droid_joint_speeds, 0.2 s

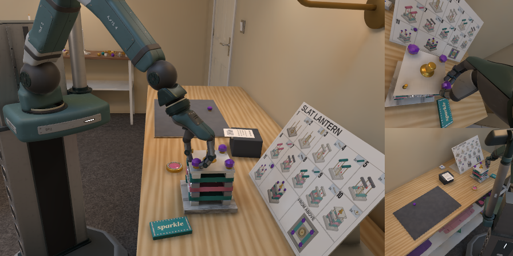R joints -20 25 109 12 0, 582 205 156, -5 -2 -100, 94 34 -5, 23, tips 14 28 125, 21 66 126, 3 67 125. Torso joints 615. Base. Camera 1082 -292 545, -67 63 -39, 67 74 5

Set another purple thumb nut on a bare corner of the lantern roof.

[0.00, 0.01, -0.01, 0.00, 0.00, 0.59, 0.005, -0.032, 0.000, 0.000, 0.028, 0.000, 0.005, 0.025, 0.000, 0.000, 0.000, 0.000, 0.00]
